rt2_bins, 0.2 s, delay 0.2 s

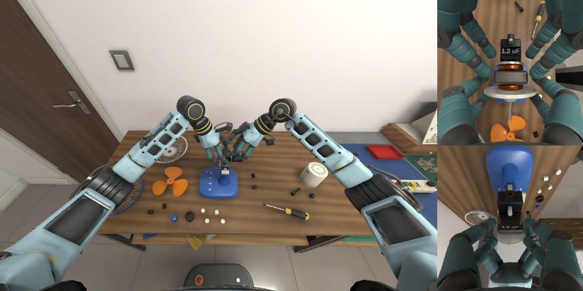R 500 -54 265, 1 60 -80, -100 2 0, 44, tips 19 -30 131, 19 31 131, -19 31 132, -19 -30 131. L 501 -10 241, 0 -41 -91, -100 2 0, 67, tips 19 42 131, 19 -42 131, -19 -42 131, -19 41 131. Base. Head 0 47. Camera 134 -1 680, 68 0 -73, 0 -100 0

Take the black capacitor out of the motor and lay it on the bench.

0 128 128 128 128 128 128 230 128 134 129 128 124 129 128 124 129 128 132 129 128 128 128 128 128 128 160 128 123 128 128 133 128 128 134 128 128 123 128 128 128 128 128 128
